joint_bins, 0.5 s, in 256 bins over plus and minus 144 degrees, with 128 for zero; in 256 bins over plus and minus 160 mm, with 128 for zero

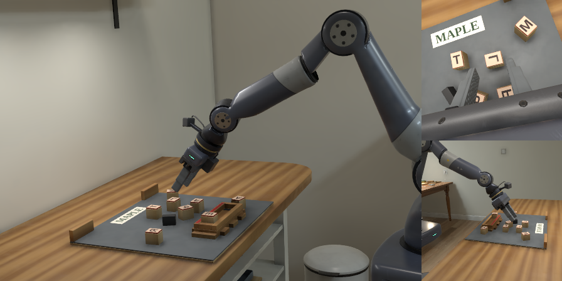R joints -16 38 80 -9 26 15, 655 156 83, 59 10 -80, 15 -99 -1, 43. Torso joints 385. Camera -229 1290 485, 56 -81 -20, -83 -56 -5

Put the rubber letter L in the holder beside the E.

128 128 128 127 128 129 99 128
